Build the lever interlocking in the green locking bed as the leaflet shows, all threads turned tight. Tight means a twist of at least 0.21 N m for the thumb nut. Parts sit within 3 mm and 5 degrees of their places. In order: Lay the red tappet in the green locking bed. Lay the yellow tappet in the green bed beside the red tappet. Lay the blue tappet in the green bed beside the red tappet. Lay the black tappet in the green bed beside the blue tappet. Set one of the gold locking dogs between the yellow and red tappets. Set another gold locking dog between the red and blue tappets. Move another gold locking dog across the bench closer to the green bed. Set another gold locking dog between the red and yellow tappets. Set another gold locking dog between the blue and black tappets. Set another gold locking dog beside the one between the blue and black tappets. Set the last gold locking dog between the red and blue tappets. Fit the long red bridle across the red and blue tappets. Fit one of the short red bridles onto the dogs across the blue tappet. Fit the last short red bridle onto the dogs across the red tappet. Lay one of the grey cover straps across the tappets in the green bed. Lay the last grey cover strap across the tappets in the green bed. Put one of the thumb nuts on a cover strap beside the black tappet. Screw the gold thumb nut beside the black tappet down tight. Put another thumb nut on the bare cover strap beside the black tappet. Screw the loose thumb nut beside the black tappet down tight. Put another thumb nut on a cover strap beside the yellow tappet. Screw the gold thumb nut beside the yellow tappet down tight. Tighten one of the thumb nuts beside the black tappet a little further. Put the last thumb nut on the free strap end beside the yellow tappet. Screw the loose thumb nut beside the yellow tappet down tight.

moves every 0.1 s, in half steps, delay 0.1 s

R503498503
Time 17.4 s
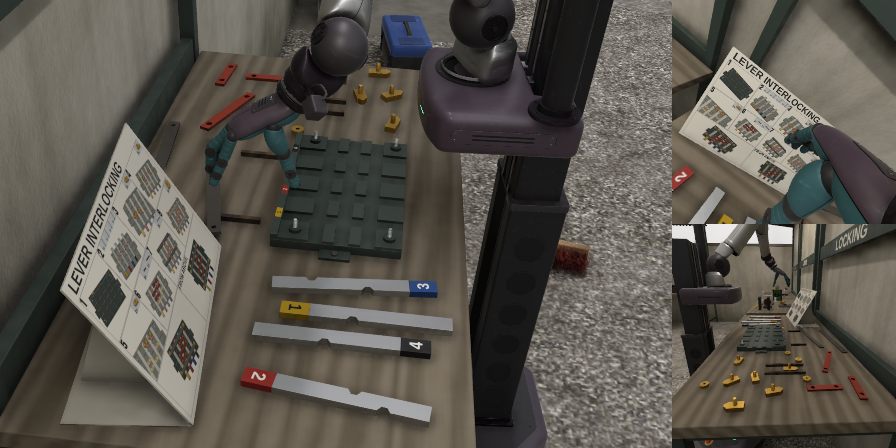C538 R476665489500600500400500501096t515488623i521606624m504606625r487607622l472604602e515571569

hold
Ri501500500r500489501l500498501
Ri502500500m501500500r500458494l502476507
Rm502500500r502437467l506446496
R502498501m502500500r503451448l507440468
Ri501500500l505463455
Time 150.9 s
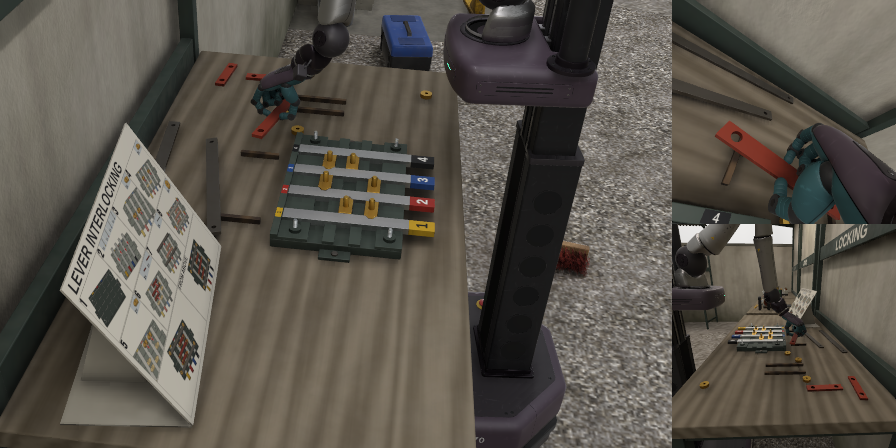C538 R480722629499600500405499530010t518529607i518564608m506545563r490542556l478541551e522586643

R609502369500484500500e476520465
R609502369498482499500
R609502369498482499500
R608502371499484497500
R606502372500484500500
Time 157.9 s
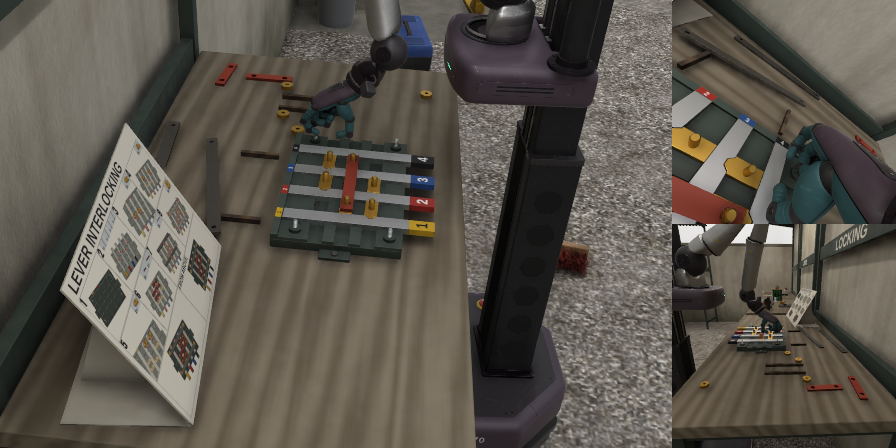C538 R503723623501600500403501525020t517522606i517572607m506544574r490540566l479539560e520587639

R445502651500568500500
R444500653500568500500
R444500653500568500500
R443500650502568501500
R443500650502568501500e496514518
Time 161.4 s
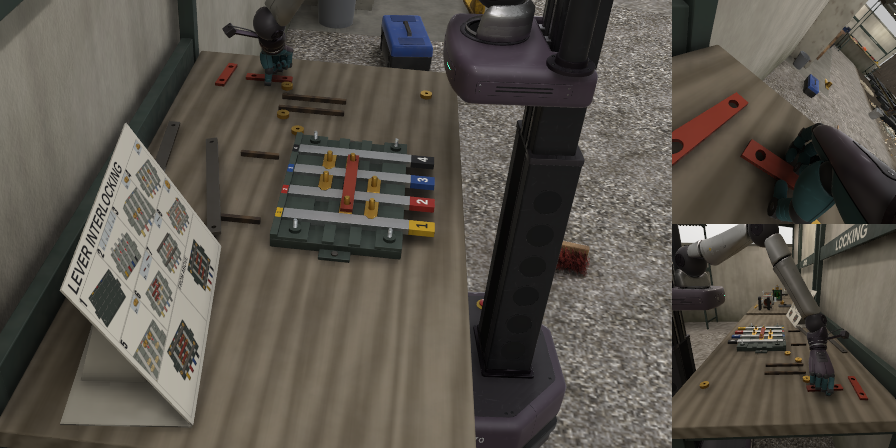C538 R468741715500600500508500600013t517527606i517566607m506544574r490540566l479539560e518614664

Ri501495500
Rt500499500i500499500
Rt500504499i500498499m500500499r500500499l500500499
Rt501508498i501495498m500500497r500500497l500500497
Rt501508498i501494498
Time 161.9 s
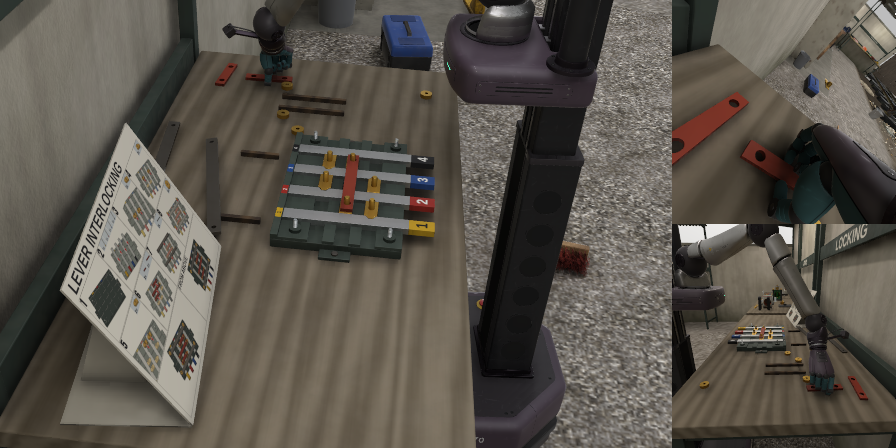C538 R468741715500600500508500600012t517527606i518563607m506544573r490540565l479539559e518614664

R504498495t501507498i501493498m500500497r500500497l501500497
R502488495m500500497r500500497
R502474495i501492497m500500497l501501498
R504446491502498501500m500500497r500500497l500501498
R509420480502492501500e514466504
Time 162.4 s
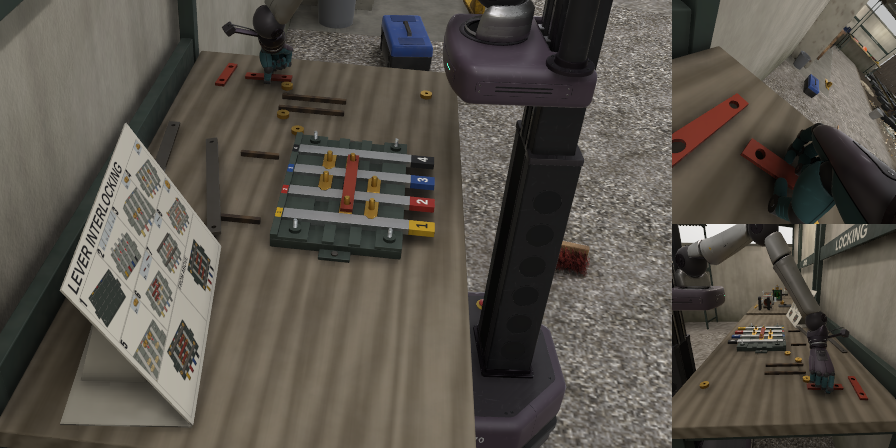C538 R468738714500600500508500600010t518529607i518564608m506544568r490540560l479540554e519611664

R519410449502482501500m500500497r500501497l500500498e514442484
R530420415502468501500
R541448380500456500500t499506497m500500497r500501498l500501498
R548474359500448500500
R554492347500444500500
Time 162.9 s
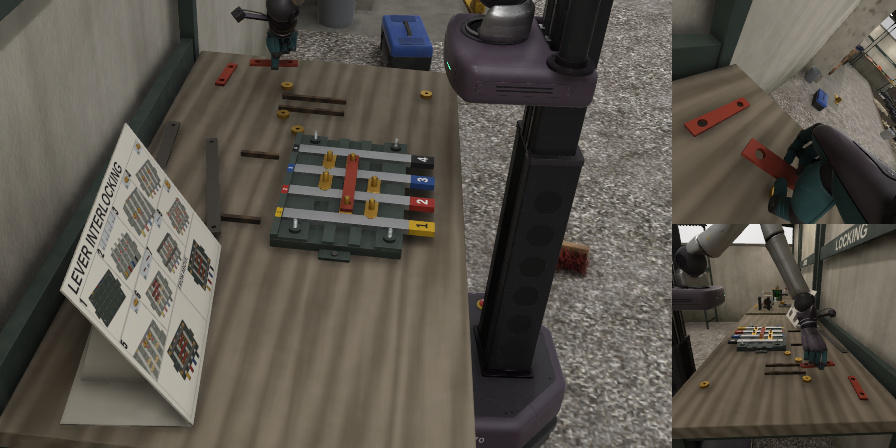C538 R473724698500600500485500599010t518529607i518564608m506544564r490541557l478541552e522592652

R555500343501442498500m500501499r500501499l500501499
R555502343501442498500
R556504346500442500500e498494479
R556504346498442499500e499500493
R557504344498442499500e496504494
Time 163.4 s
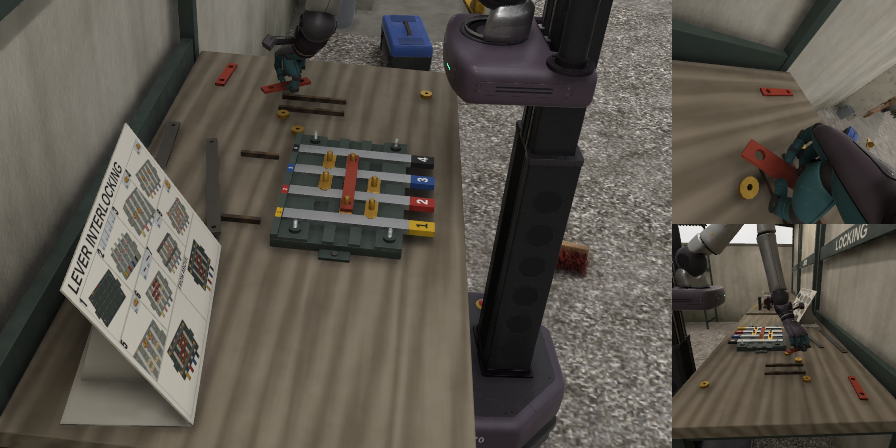C538 R483723666499600501446499584010t517529607i518564608m506545563r490542556l478542551e522585640

R554502342498442499500e492508488
R554502340500442500500
R552502341500442500500
R552504341500442500500
R552504341500442500500
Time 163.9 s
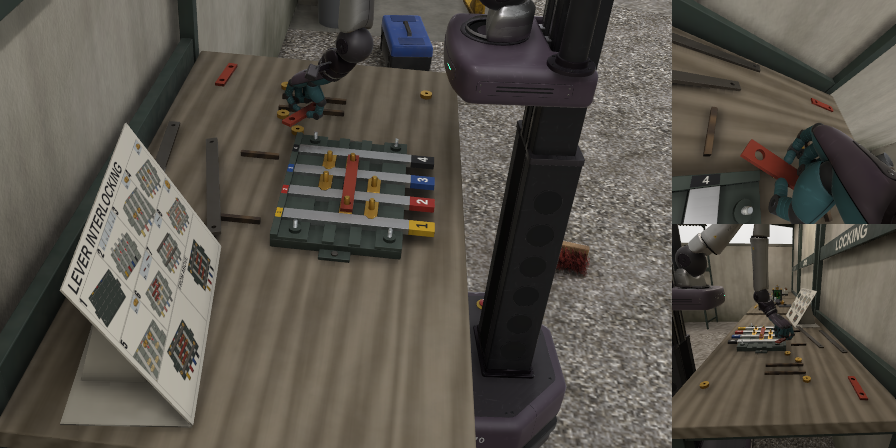C538 R493723634500600501417499555010t517529607i518564608m506545563r490542556l478542551e521585632

R554504342498442499500
R553502344498442499500e486518459
R549502351498444499500e489518460
R540508378500454500500e488520468
R529516410500468500500
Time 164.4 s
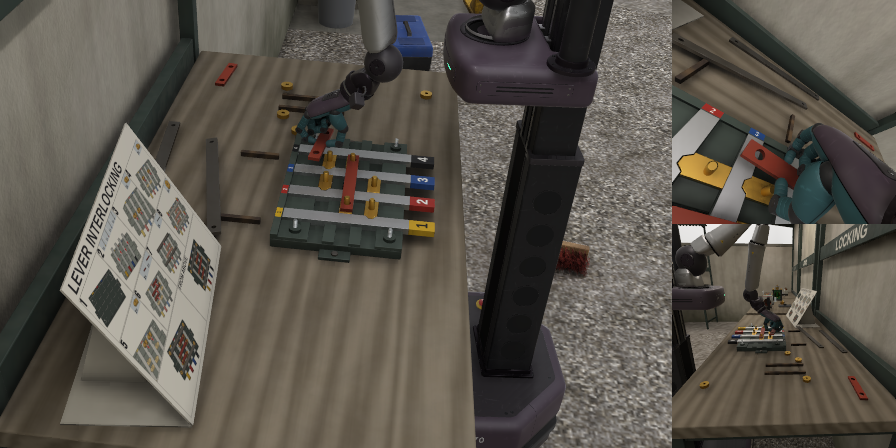C538 R503724604500600501402500518010t517529607i518564608m506545563r490542556l478542551e518589617

R518514446500482500500
hold
hold
hold
hold
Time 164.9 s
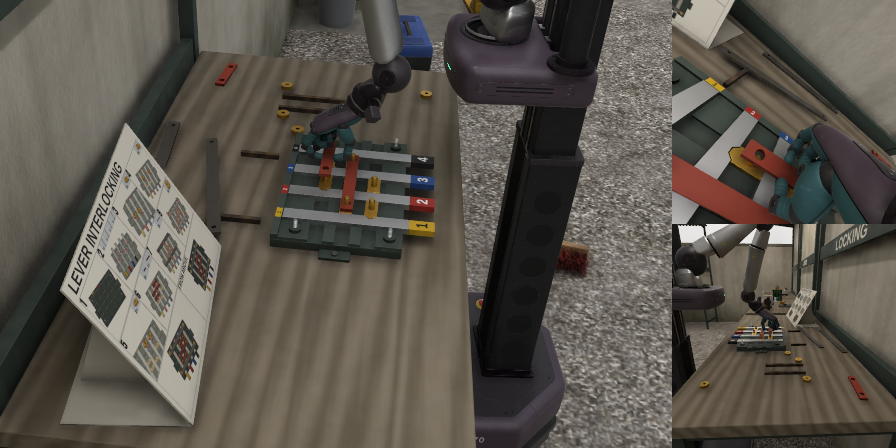C538 R505726597500600501400500510010t517529607i518564608m506545563r490542556l478542551e516591614

R503504497497500503500
R505508498494500504500
R505512498
R503516497
R502520496
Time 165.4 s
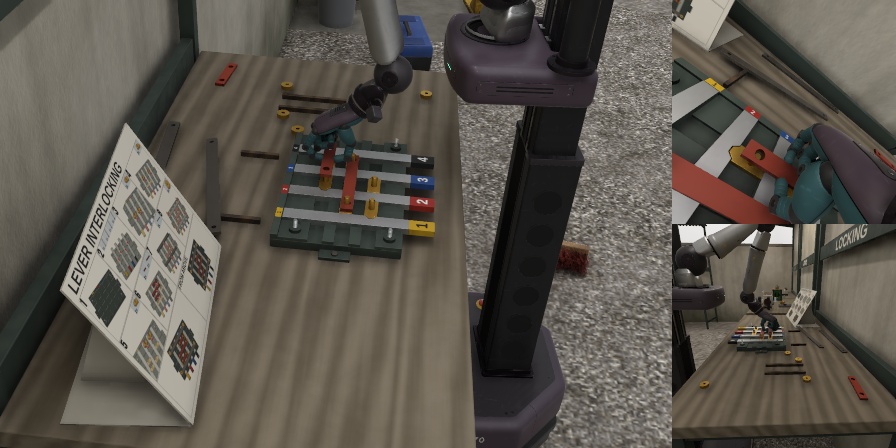C538 R505727598498600498400498510010t517529607i518564608m506545563r490542556l478542551e515593615

R502524496
R502528495
R504528495
R502520495
hold
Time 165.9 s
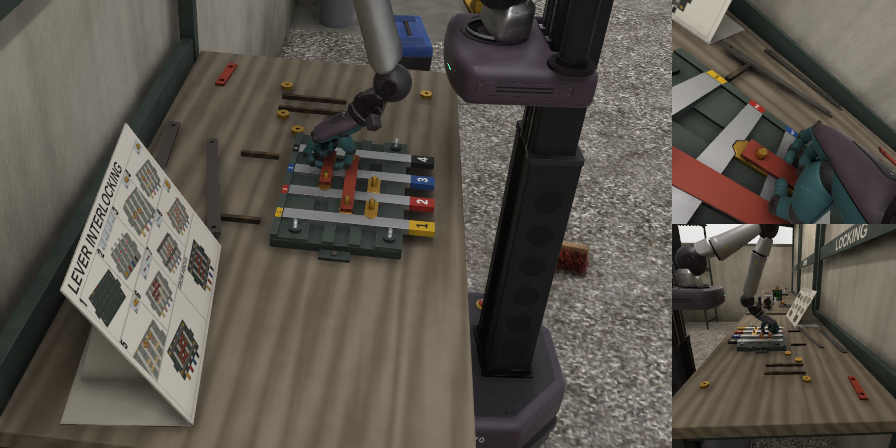C538 R505731598498600498400499510010t517529607i518564608m506545563r490542556l478542551e512599615

hold
hold
hold
R502510495t500505498i501494497r500501500
Rt500502499i500498499
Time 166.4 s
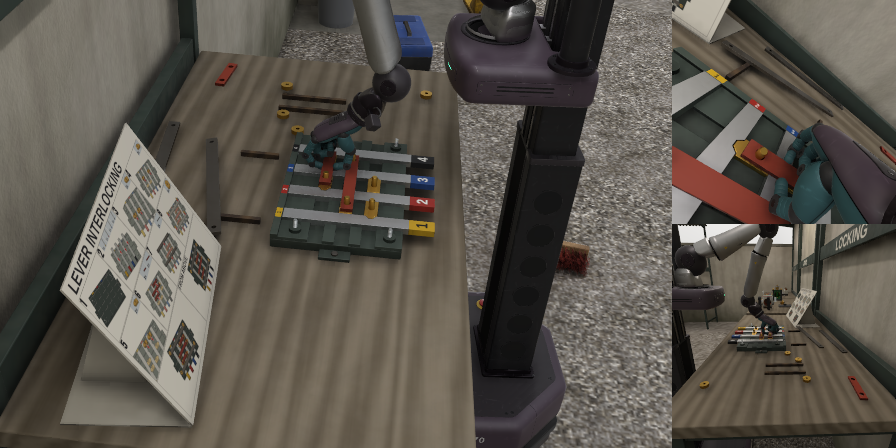C538 R505731598499600498400499510010t517529607i518564608m506545563r490542556l478542551e512599615

Rt500499500i500501500r500499500
Rt500496501i500503500r500499500
Rt499494501i499505500
Rt499492500i499507499m500499505r500499504l500498503
Rt500492501i500505500m500499506l500499503
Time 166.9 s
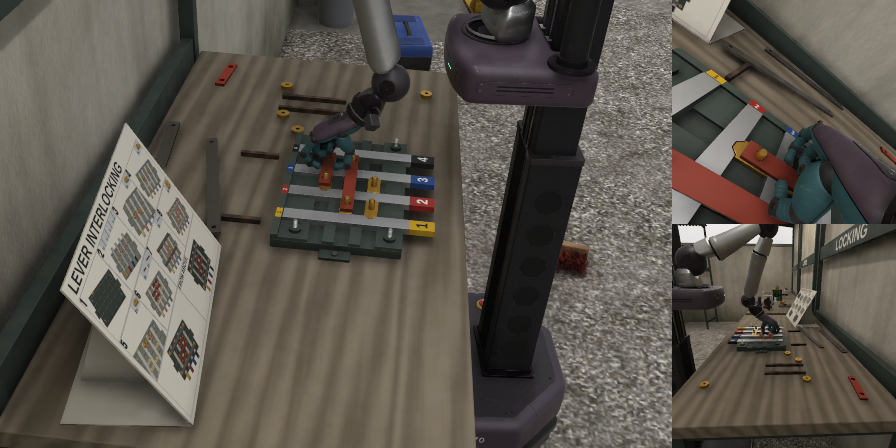C538 R505731598499600498400499510016t516526606i517570608m506544564r491541557l478541551e512598615

Rt500492501i500502500m500500506r500499507l501498506
R508508497t500493502m500500506l500500503
R508486497502500501500t501493502m500500505r500500504l500500503
R504462506l500500502
R481450537504500502500t500497501m500500502r500500502l501499503
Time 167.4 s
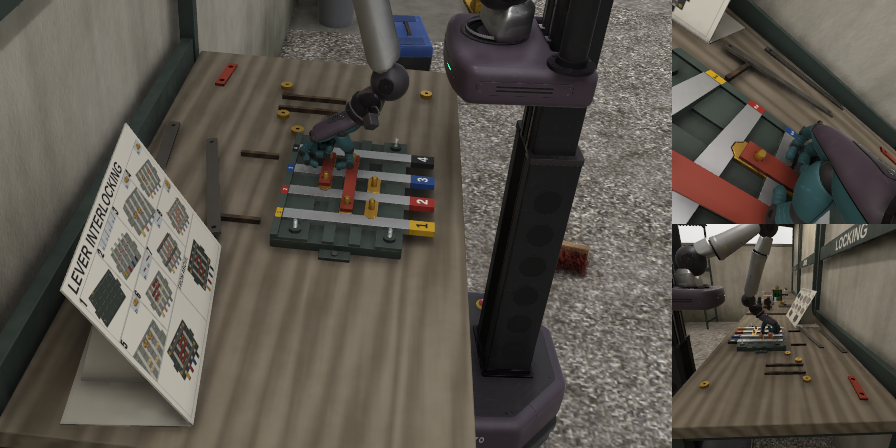C538 R505729598500600499400500509025t517518607i517572608m506544573r491541565l478540557e514595615

R457452577503502499500t500503500
R438472613t500505499
R428486630500504500500t500504499e531470637
R427496638e527488639
R426500640502504501500e528498633
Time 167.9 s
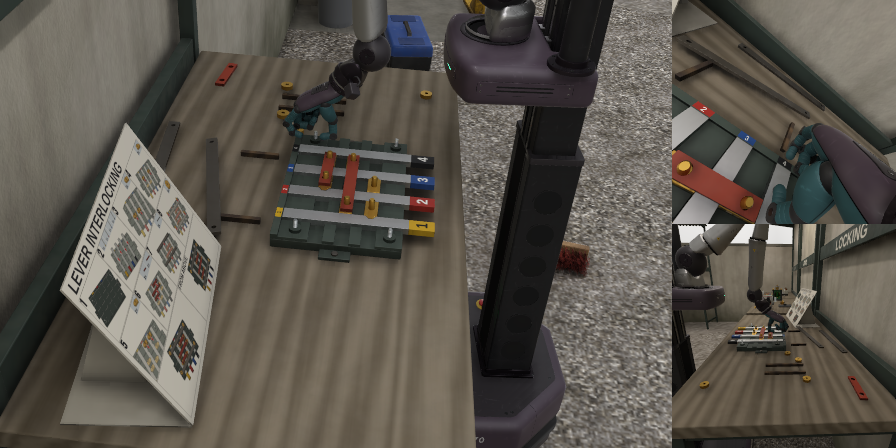C538 R493723620500600499401500511021t517522606i517572608m506544574r491540566l479539559e521585633

R423500641502504501500e529506625
R423500641
R423500641500504500500
R425500642
R423500641500504500500
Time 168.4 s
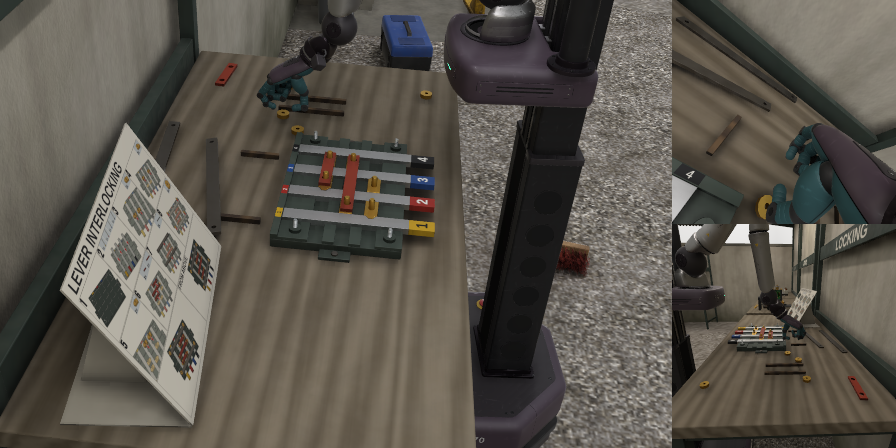C538 R477723650500600500401501514021t517522606i517572608m506544574r491540566l479539559e528585653

R423500641
R423500641501504503500
R425500642501504503500
R424500639501504503500
R424500639500504500500
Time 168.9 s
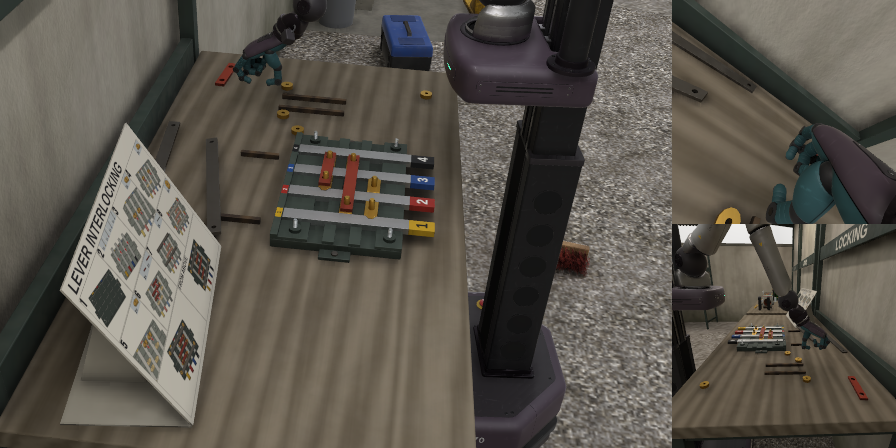C538 R460723680500600500401500516021t517522606i517572608m506544574r491540566l479539559e534592672

R424498639500504500500
R424498639
R428500636501504503500
R432508627
R451526594
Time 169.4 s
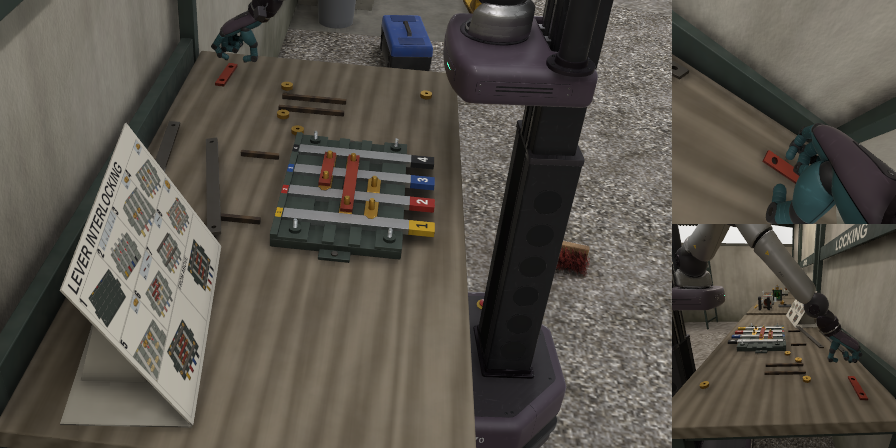C538 R446723707500600500402501518021t517522606i517572608m506544574r491540566l479539559e538604684

R471540555
R488536521
R497520503
hold
hold
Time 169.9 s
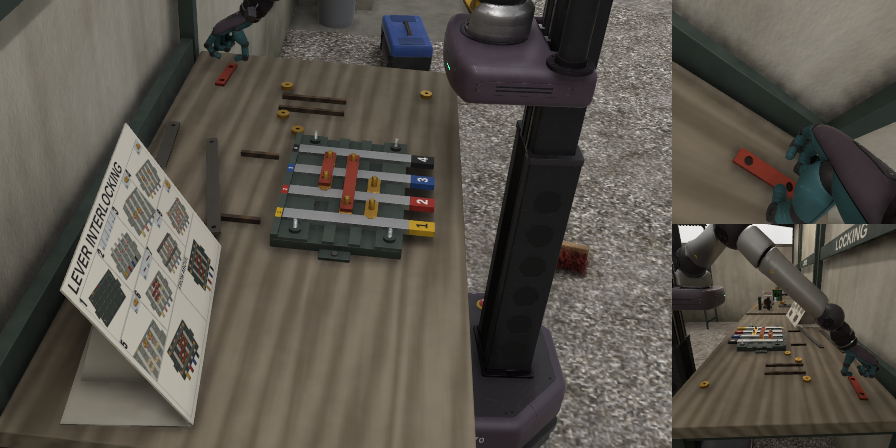C538 R440729717500600500402500519021t517522606i517572608m506544574r491540566l479539559e538619689

R500498491500500500500
hold
hold
hold
hold
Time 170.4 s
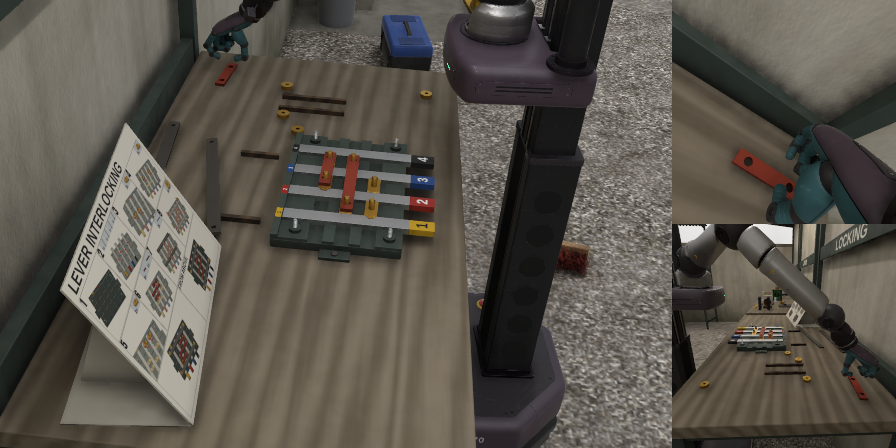C538 R440729717500600500402500519021t517522606i517572608m506544574r491540566l479539559e537620689

hold
R501496492
hold
hold
R501498492
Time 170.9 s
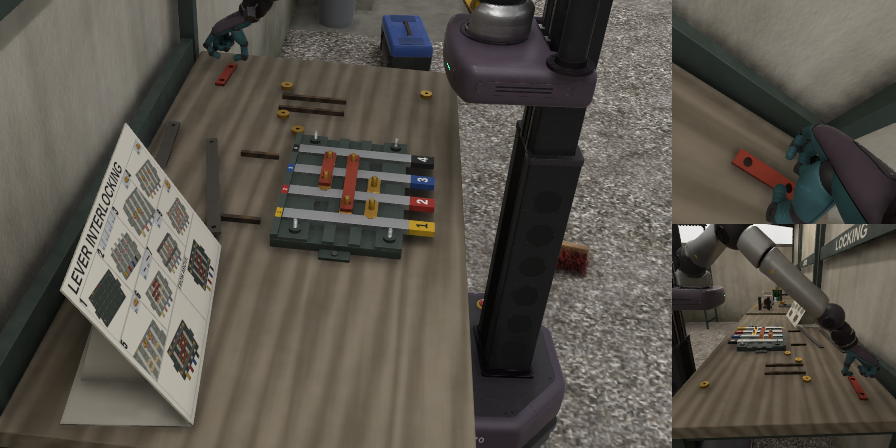C538 R440729717500600500402500519021t517522606i517572608m506544574r491540566l479539559e537619689

hold
hold
R500514491
R500530491
R499548488
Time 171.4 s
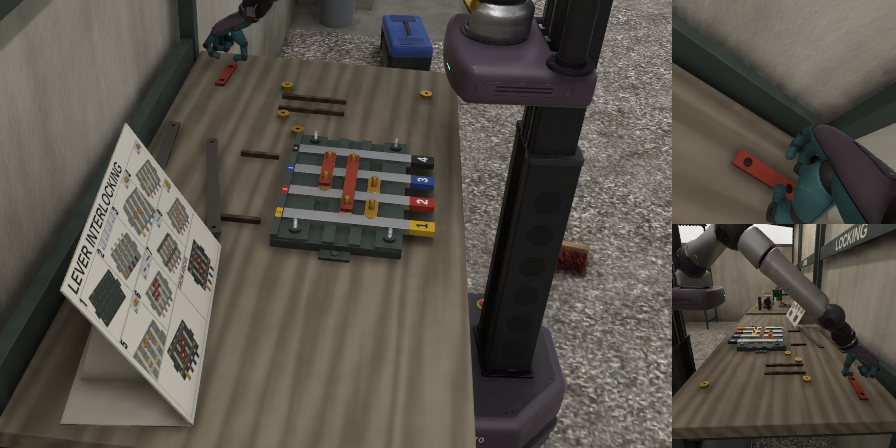C538 R440731717500600499402500519021t517522606i517572608m506544574r491540566l479539559e537621689

R500556489
R501552487
R504542486
R505526485
hold
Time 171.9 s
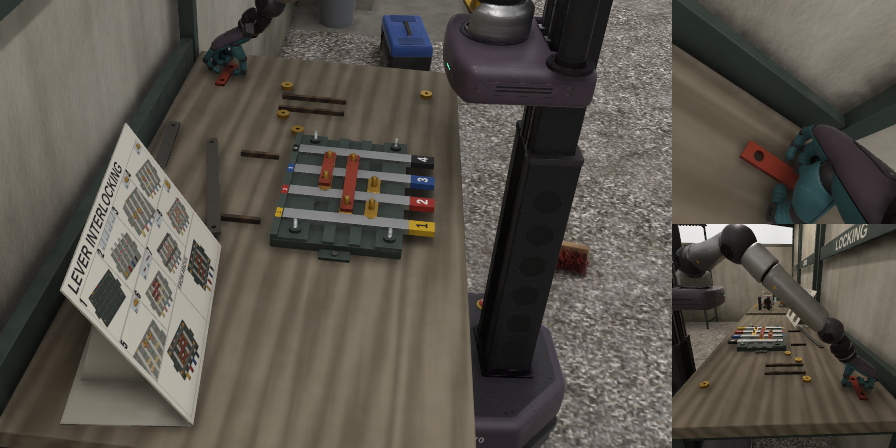C538 R439740718500600500402500520021t517522606i517572608m506544574r491540566l479539559e535629689

hold
hold
hold
hold
R506504481
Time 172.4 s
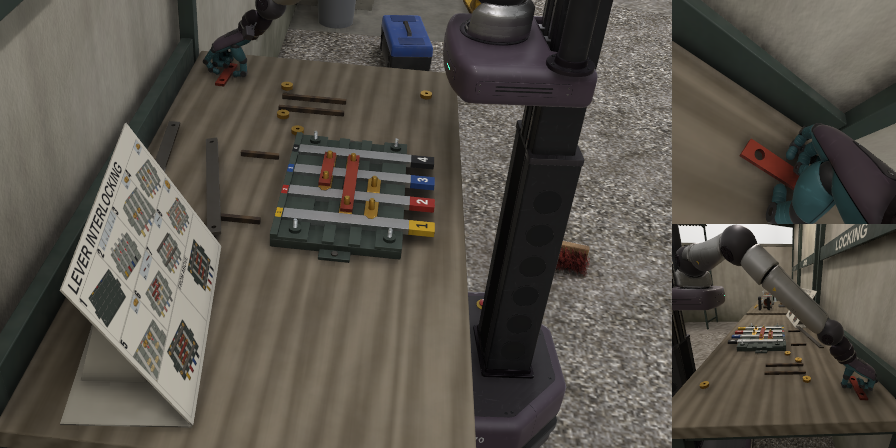C538 R439741718499600500402499520021t517522606i517572608m506544574r491540566l479539559e535630689

R507506479
hold
Ri500499500
hold
hold
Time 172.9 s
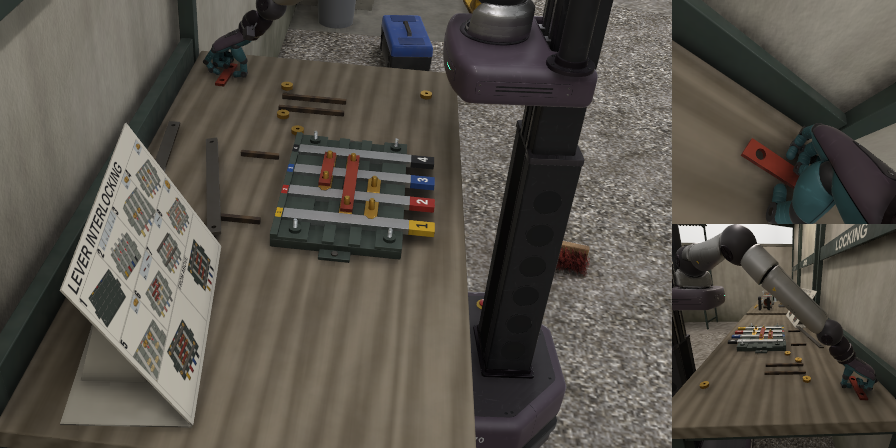C538 R439741717499600500402499520020t517522606i517571607m506544574r491540566l479539559e535629689

hold
Rt500505500i500495500
hold
Ri500496500
Ri501496501
